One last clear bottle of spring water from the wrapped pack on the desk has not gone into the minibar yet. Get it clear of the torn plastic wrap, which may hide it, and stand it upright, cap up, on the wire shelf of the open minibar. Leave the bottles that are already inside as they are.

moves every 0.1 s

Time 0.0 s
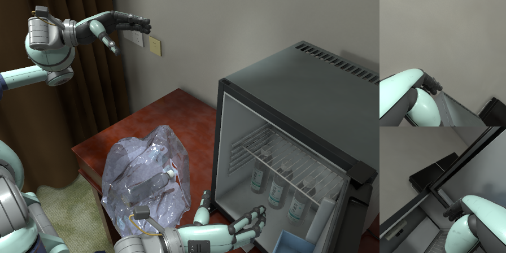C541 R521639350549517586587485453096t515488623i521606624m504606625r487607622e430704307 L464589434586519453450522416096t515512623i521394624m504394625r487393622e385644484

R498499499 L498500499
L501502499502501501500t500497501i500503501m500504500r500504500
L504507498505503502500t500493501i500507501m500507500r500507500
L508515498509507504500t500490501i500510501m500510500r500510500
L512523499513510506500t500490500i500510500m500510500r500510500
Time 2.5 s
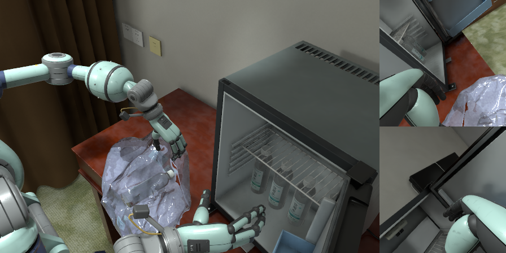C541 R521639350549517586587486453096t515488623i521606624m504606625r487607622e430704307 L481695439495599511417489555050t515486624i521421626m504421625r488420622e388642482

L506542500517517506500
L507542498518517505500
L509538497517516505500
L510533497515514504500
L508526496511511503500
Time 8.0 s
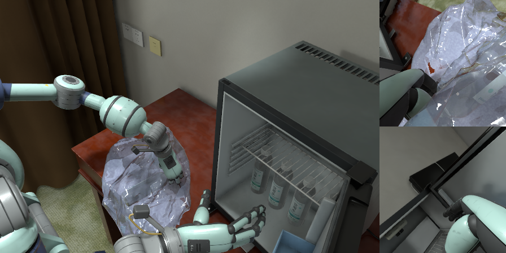C541 R521639350549517586587486453096t515488623i521606624m504606625r487607622e430704307 L480735451494588548443458570021t515472624i524438626m505433626r488444622e397655468

hold
Rt500501500i500499500m500499500r500499500 L499493497502501498500
Rt500504501i500496501m500496500r500496500 L500488494504503495500
Rt500507501i500493501m500492500r500492500 L500482492506505492500
Rt500508501i500493501m500490500r500490500 L501478491508506490500
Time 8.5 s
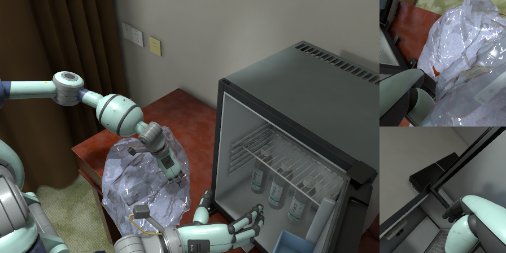C541 R521639350549517586587486453091t515494624i521599625m504600625r488600622e430704307 L482729448505584554443458570021t515472624i525438626m505433626r488444622e396653470

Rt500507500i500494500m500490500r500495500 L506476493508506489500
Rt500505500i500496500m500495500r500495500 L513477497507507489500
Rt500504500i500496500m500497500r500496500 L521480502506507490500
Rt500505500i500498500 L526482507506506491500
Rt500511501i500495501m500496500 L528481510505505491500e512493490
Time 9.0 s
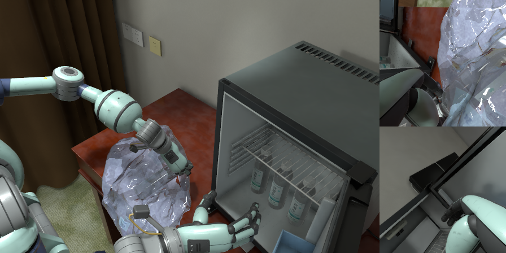C541 R521639350549517586587486453075t515503624i521593626m504592625r488593622e430704307 L494718450528573562443460572020t516471624i525439626m505434625r488444622e397649471

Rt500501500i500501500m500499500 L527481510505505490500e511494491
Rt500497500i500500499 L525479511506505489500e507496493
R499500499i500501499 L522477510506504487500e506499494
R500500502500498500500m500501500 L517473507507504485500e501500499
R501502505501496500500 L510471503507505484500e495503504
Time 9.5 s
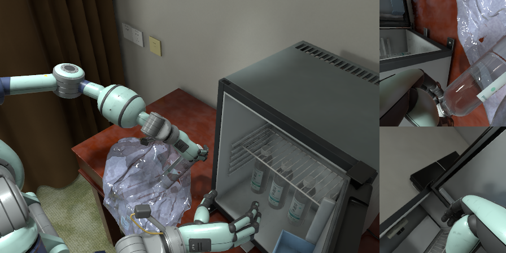C541 R521639351547517587588486455075t515502625i521592625m504592625r488593622e430703307 L508705456549555567439466572020t517471624i525439626m505435624r488444622e398647471

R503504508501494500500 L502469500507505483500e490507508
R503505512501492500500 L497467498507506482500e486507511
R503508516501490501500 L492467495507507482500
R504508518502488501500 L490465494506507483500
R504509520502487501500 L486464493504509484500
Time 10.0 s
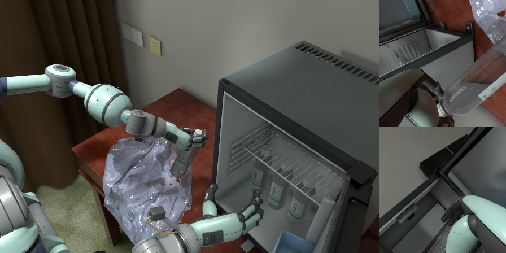C541 R523643361530516594595488472075t515502625i521592625m504592625r488593622e432702304 L506686455572526565439478576020t518471624i525438626m505435624r488444622e388652479

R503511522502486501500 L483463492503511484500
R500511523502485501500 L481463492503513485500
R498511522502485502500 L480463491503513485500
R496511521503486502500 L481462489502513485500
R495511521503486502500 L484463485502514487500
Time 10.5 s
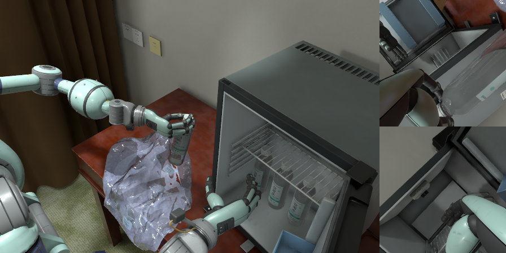C541 R522650374503512599600492498075t515502625i521592625m504592625r488593622e436700301 L497666449589500546455489589019t518471624i525439626m505434625r488444622e373656487

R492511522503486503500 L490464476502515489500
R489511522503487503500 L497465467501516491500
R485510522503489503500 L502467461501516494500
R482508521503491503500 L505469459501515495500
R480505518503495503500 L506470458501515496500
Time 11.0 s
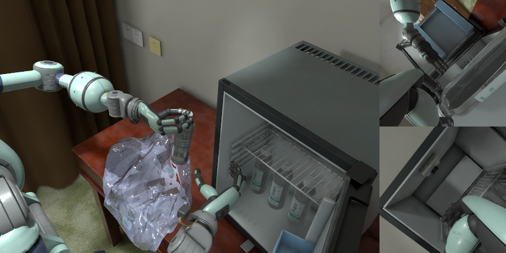C541 R514655387481506598598497519075t515502625i521592625m504592625r488593622e437700302 L498648429598487518481492598019t517471624i525439626m505434625r488444622e375652487

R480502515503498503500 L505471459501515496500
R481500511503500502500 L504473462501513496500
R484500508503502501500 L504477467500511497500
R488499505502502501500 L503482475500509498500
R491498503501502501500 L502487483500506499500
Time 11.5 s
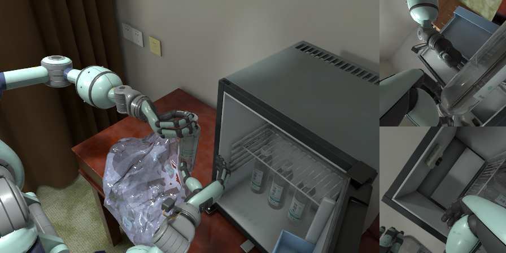C541 R506656392483501598598500517075t515502625i521592625m504592625r488593622e430704307 L501636411598481496502491600019t517471624i525440625m505434625r488444622e386645483

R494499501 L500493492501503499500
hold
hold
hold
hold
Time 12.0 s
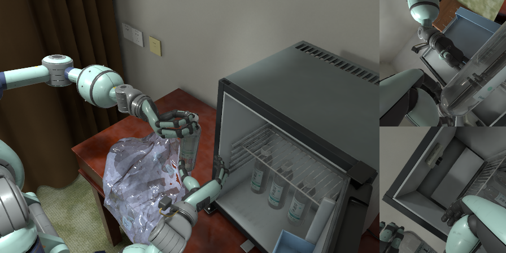C541 R505656393484501599599500517075t515502625i521592625m504592625r488593622e428704307 L501635410598480495503491600019t517471624i525440625m505434625r488444622e387644482

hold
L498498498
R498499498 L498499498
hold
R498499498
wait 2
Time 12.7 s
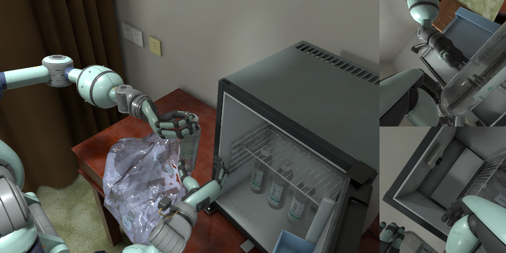C541 R505655392483501599599500517075t515502625i521592625m504592625r488593622e428704307 L501635410598480495503491600019t517471624i525440625m505434625r488444622e387644482

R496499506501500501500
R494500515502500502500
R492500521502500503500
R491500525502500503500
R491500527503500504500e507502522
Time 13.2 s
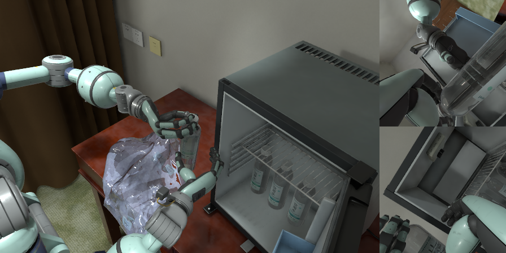C541 R502656401483497599599503517075t515502625i521592625m504592625r488593622e427706315 L501635410598480495503491600019t517471624i525440625m505434625r488444622e387644482

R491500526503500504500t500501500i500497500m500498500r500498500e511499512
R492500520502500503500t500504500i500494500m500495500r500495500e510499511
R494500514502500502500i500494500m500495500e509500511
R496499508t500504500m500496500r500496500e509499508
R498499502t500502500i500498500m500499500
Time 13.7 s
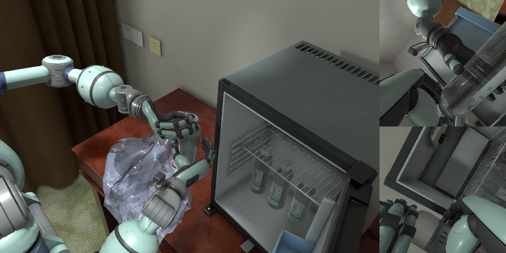C541 R499656412484493598598508517066t515506625i521586625m504587625r488588622e428706317 L501636410598480495503491600019t517471624i525440625m505434625r488444622e387644482

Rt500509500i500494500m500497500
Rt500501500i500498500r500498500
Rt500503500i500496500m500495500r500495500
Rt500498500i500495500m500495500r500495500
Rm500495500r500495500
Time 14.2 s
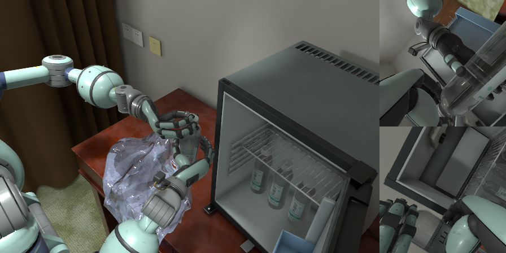C541 R499656412484493598598508517056t515510625i521580625m504581625r488582622e428706317 L501635410598480495503491600019t517471624i525440625m505434625r488444622e387644482

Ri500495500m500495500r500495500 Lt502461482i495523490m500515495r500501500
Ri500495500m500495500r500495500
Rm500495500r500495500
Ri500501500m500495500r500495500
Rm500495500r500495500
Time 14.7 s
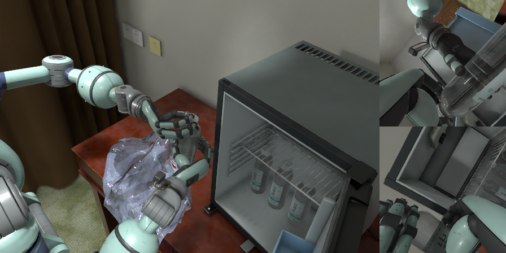C541 R499656412484493598598508517052t515508625i521575625m504574626r488575622e428706317 L501635410598480495503491600019t517471624i526441625m505434625r488445622e387644482

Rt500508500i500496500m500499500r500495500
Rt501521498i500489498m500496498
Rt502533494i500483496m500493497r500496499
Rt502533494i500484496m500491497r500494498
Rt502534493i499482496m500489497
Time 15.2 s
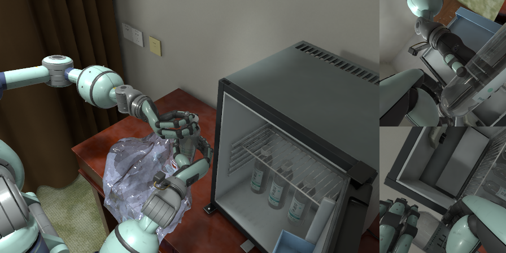C541 R499656412484493598598508517046t515511624i521572625m504573625r487573622e428706317 L501635410598481495503491600019t517471624i526441625m505434625r488445622e387644482

L498498499
hold
hold
Lt502469488i494518493m500512496
Lt500489497i497505498m500504499
Lt500501500i501500500m500499500
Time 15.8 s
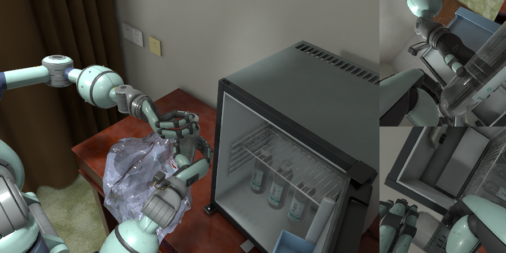C541 R499656412484493598598507517045t515511624i521571625m504572625r487572621e428706317 L501636410598481495503491600020t516472624i525440626m505434625r488445622e387644482

L498498498i502500500r500499500
Li501500500m500499500r500498500
Lt499499500m500499500r500498500
Lt499502499i500498499m500497500r500496500
Lt498505500i500492499m500494500r500491500
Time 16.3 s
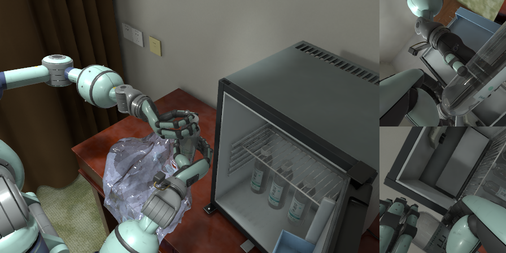C541 R499656412484493598598508517045t515511624i520571625m504572625r487572621e428706317 L501635410598481495503491600027t517475624i527437625m505430625r488441622e387644482

Lt497508500i498486499m499491500r500487500
Lt498509501i496484500m499490500r500484500
Lt499508500i497489500m499491500r500488500
Li497495500r500490500
Lm500499500
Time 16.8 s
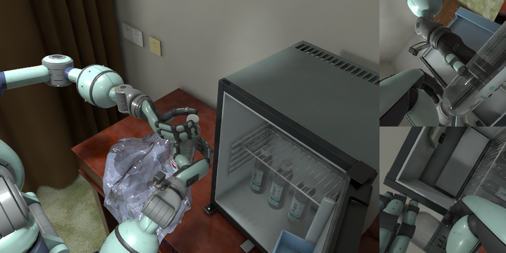C541 R499656412484493598598508517045t515511624i520571625m504572625r487572621e428706317 L501635410598481495503491600053t515486624i522420625m504417625r488421622e387644482

Li498500500m500501500
L497499499m500502500
L492498500
R499498498 L485497501
R501496493500502499500 L476496503
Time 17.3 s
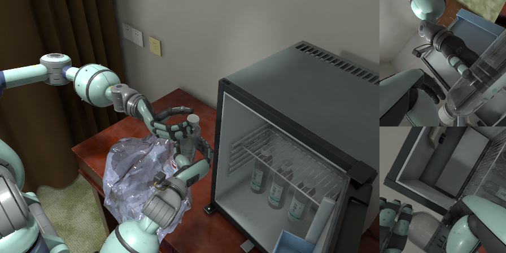C541 R500656411484493598598508517045t515511624i520571625m504572625r487572621e428706317 L497635411598481495503491600052t515487624i521420625m504419625r488419622e385643484

R504493487499504499500 L470495505
R508490481498506498500 L468494505
R513487475498508497500 L470495504
R518485472497510497500 L477496502
R522483471497511496500 L485497501
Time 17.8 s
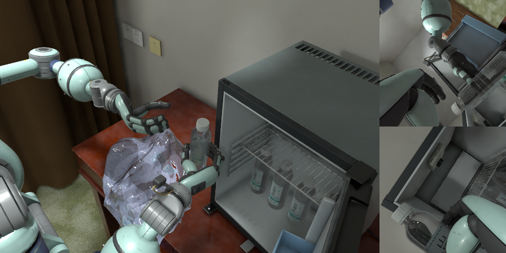C541 R508650400498498600600503502045t515511624i520571625m504572625r487572621e430705315 L483633413598481495503491600052t515487624i521420625m504419625r488419622e374642491

R523484476498510496500 L492498500
R521487481498508497500
R516491487498506498500
R510493491499505499500t501533493r501496500
R504495495
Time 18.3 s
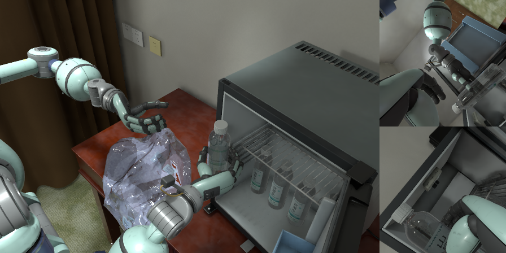C541 R518645392511501599599499489045t514512624i520571625m504572625r487572622e435704316 L482633414598481495503491600052t515487624i521420625m504419625r488419622e373642492

hold
hold
hold
R506499502499500500500
R515498507497500500500
